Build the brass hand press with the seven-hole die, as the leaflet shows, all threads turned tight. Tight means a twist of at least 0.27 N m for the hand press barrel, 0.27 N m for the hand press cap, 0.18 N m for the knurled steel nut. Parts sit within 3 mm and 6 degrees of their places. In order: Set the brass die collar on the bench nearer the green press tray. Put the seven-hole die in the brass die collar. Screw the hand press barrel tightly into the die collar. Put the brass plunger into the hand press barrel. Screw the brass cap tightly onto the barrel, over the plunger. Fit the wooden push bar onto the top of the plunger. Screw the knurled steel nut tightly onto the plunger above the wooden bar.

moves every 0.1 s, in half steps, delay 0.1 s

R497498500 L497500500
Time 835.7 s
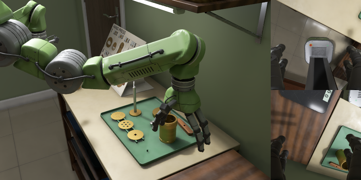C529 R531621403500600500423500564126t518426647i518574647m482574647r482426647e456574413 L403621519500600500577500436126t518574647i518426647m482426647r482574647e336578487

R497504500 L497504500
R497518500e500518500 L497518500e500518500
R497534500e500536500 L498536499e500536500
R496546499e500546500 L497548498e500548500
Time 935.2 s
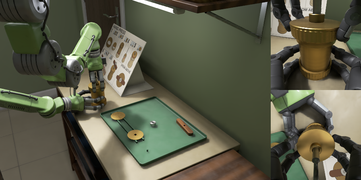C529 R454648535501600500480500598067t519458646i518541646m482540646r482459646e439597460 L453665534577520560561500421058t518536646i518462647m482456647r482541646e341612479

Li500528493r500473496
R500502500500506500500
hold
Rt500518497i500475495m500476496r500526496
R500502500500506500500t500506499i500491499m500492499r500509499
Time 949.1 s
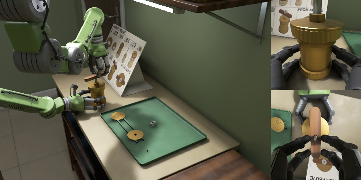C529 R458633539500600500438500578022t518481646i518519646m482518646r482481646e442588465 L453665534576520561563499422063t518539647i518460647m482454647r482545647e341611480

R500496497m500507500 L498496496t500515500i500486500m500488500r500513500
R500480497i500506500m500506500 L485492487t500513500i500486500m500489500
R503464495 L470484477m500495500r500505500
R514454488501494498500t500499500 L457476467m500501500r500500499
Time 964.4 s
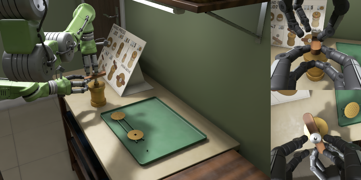C529 R449628533500600500546500411032t518476647i518524647m482524646r482477647e438573457 L443640527577519560562500421016t518515646i518484646m482494642r482505642e322605479

R512500486500392500500 Li501529486
R514498488500390500500 Lt500481491i501528486
R514498490500390500500e505496493 Li501528486
R515498493500390500500e504502498 Li501528486
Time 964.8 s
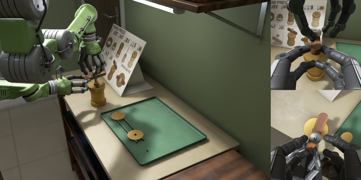C529 R452628531500600500592500461032t518476647i518524647m482524646r482477647e438570456 L443640527577519560562500421016t518515646i518484646m482494642r482505642e322605478

R515498496500398500500 Li501529486
R513498499500416500500 Lt500480491i501529486
R508498499501442498500
R504500498501472498500
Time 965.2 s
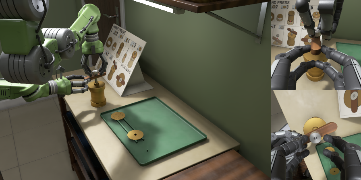C529 R455628531500600500595500530032t518476647i518524647m482524646r482477647e439569455 L443640527577520560562500421016t518515646i518484646m482494642r482505642e322605478

R500500497500492500500
hold
Lt500481491i501528486
R500498500t500506499i500495500m500496500r500505500
R499498502
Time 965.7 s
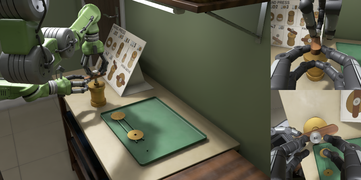C529 R455628531500600500594500534032t518476647i518524647m482523646r482477647e439569456 L443640527577520560562500421016t518515646i518484646m482494642r482505642e322605478

R497498500t500506500i500495500m500496500r500505500
Rt501500500i500495500m500496500r500505500 Li501529486
R500500497500504500500t500499500i500499500m500496500
R498502496500510500500t500502499i500498499m500499500r500501499
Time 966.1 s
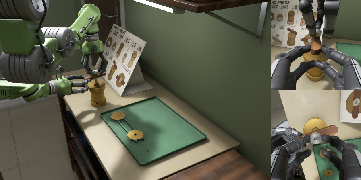C529 R455628532500600500594500533023t519480647i518520647m482519646r482483647e439569456 L443640527577519560562500421016t518515646i518484646m482494642r482505642e322605479

R495502497500524500500t500510497i500487495m500490496r500511496
R491502496500546500500t500515495i500480492m500484493r500517493
R488502496500572500500t500511496i500484494m500488495r500512495
R484504499500594500500t500511496i500483494r500507497
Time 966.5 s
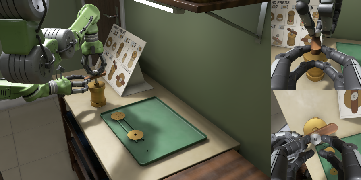C529 R454628531500600500600500510019t518483646i518518646m482508642r482495642e439571456 L443640527577520560562500421016t518515646i518484646m482494642r482505642e322605478

R484504501500608500500t500512495i500480492m500494497r500506497
R484502506500612500500t500514495i500478491m500491497r500509496
R484502509500612500500t500516493i500475489m500489495r500511494
R488502511500612500500t500518493i500472488m500486494r500513493
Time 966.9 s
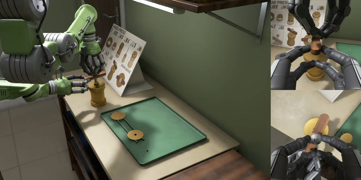C529 R451629532500600500578500438019t518484646i518518646m482507642r482495642e438575457 L443640527577519560562500421016t518515646i518484646m482494642r482505642e322605479

R489502512500612500500t501519492i500470486m500485492r500515492
R492502514500612500500
R494502515502612501500t501518492i500472487m500487493r500514492
R499502516502612501500t500517493i500474489m500488494r500513494
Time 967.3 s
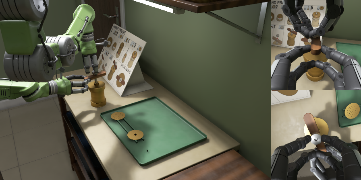C529 R449629535501600500509500400018t519484646i518518646m482506642r482495642e438578460 L443640527577519560562500421016t518515646i518484646m482494642r482505642e322605479

R501502516502612501500
R504502515499610502500t500516493i500475489m500489494r500511494
R508502513499610502500e506504516
R511502512502612501500t500515494i500476490m500490495r500510494
